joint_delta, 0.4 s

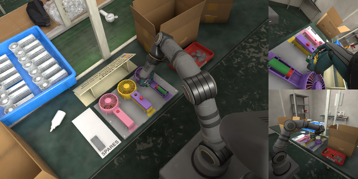R joints 3 25 -22 87 47 89 -120, 466 -27 74, 0 7 -100, 6 100 7, 3, tips 15 27 90, 17 48 92, 6 37 53. Torso joints 335. Base. Camera -3 350 922, 47 -31 -83, -66 -74 -10

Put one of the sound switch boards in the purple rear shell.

R555567497473507503436497t501509496i500491495m500500500 B500500500
